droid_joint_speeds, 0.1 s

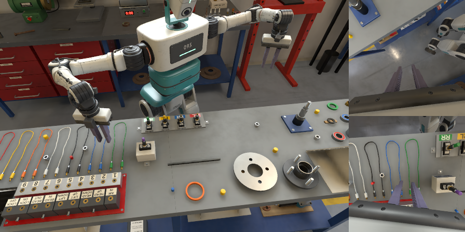R joints 92 116 -78 120 97 -102 49, 227 -521 102, 0 1 -100, 70 72 1, 28. L joints 95 81 -74 115 -81 108 -18, 360 399 142, 0 0 -100, -79 -61 0, 34. Torso joints 350. Base. Camera 839 -594 797, -55 40 -73, 61 79 -3

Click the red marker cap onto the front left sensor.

[-0.07, 0.32, -0.05, -0.50, -0.15, 0.11, -1.10, 0.78, 0.00, 0.00, 0.00, 0.01, 0.00, 0.00, 0.01, 0.73, 0.000, 0.000, 0.000, 0.00]
